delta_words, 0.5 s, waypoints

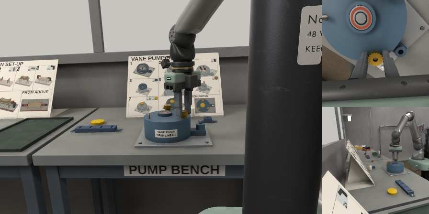R 62 177 698, 0 100 1, 77 0 64, 27. Camera 272, -1 22 97, 100 4 0

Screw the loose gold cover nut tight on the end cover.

R right 1 near 2 cw 65 close 27
